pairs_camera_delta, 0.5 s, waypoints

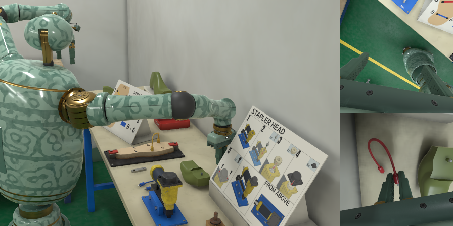R 194 184 1798, -1 94 35, -78 22 -59, 11. L -484 -252 2192, -1 94 35, 66 27 -70, 110. Base. Camera 861, 1 -94 -35

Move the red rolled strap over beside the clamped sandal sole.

R: position x=-29 y=-73 z=+53 rotation rx=-0.2 ry=+12.6 rz=+5.2 grip=-11 | L: position x=+0 y=+1 z=+0 rotation rx=+0.0 ry=+0.0 rz=-0.1 | base forward=+0 left=+0 turn_left=+0.0
